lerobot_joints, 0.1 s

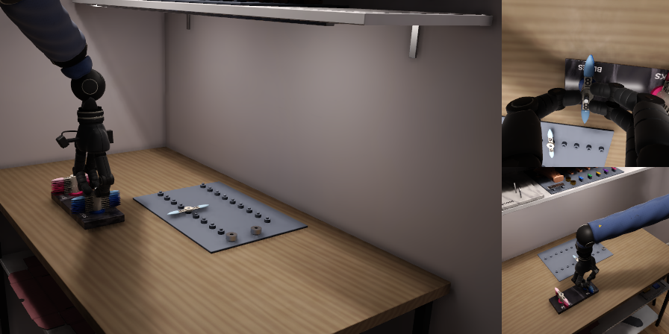R joints -7 128 0 120 -66 26 73, 536 -596 67, -4 -5 -100, 58 81 -6, 10, tips 0 -17 159, 15 16 160, -15 16 160. Torso joints 415. Base. Camera -592 -1293 534, 92 26 -29, 28 -96 3
{"j1.pos": -7.3, "j2.pos": 127.9, "j3.pos": -0.5, "j4.pos": 119.8, "j5.pos": -65.9, "j6.pos": 26.2, "j7.pos": 72.9, "grip.pos": 6, "thumb_x.pos": 0.0, "thumb_y.pos": -16.7, "thumb_z.pos": 158.6, "index_x.pos": 15.2, "index_y.pos": 15.6, "index_z.pos": 160.0, "middle_x.pos": -15.2, "middle_y.pos": 15.6, "middle_z.pos": 160.0, "t1.pos": 415.1, "forward.pos": 0.0, "left.pos": 0.0, "turn_left.pos": 0.0}

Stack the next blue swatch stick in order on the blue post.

{"j1.pos": -6.9, "j2.pos": 127.6, "j3.pos": -0.5, "j4.pos": 119.9, "j5.pos": -65.9, "j6.pos": 26.0, "j7.pos": 74.4, "grip.pos": 6, "thumb_x.pos": 0.0, "thumb_y.pos": -17.7, "thumb_z.pos": 158.1, "index_x.pos": 15.2, "index_y.pos": 16.1, "index_z.pos": 160.0, "middle_x.pos": -15.2, "middle_y.pos": 16.1, "middle_z.pos": 160.0, "t1.pos": 415.1, "forward.pos": 0.1, "left.pos": 0.0, "turn_left.pos": 0.0}
